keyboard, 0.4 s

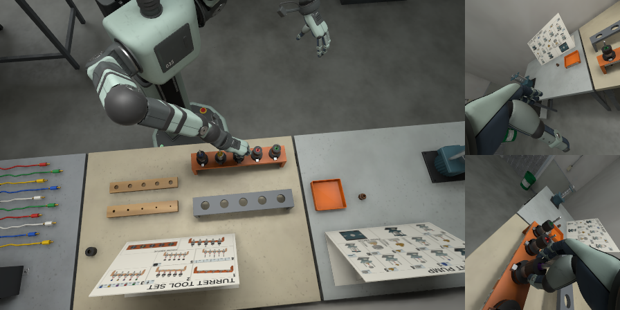R 20 940 351, 0 100 1, 99 0 -14, 27, tips 12 20 104, 20 59 105, 5 59 105, -8 34 50. L 263 732 663, 0 100 0, -71 0 71, 81, tips 13 10 103, 18 -89 104, 3 -89 105, -11 -90 102. Base. Camera 1087, 0 94 34, 100 0 0

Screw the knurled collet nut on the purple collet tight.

R> d1 s1 k1 e42 x15 ring 0 1 -2
